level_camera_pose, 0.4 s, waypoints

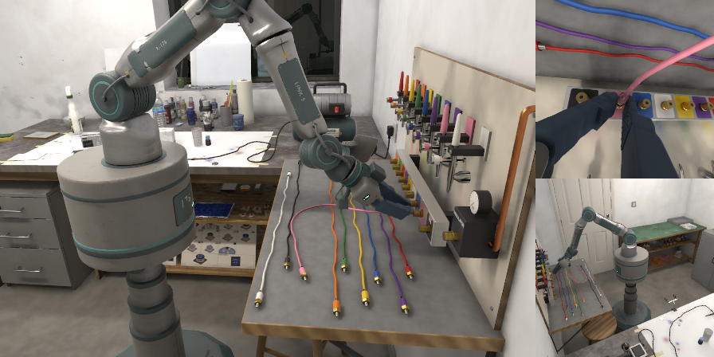R 299 425 822, 80 60 7, 9 -23 97, 12. Base. Camera 1363, -2 38 92, 100 4 0
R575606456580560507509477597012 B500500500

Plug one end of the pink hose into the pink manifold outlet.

R577606455580560507509476597002
